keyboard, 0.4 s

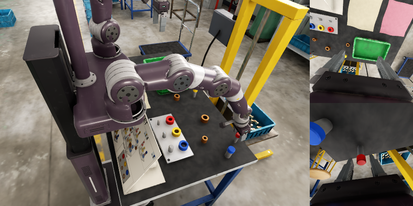R 491 791 587, 33 94 9, -26 0 96, 48. L 42 402 1001, 0 100 0, -33 0 94, 94. Base. Camera 1660, 4 70 71, 100 -5 0

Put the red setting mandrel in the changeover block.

R> f8 w1
